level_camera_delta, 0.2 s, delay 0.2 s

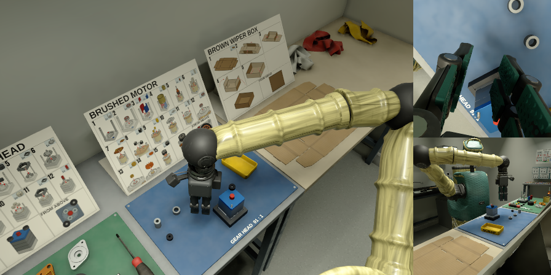R -7 760 452, -1 100 1, 10 -1 99, 32. Camera 890, 1 74 67, 100 -1 0

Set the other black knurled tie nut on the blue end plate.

R467532476500412500500
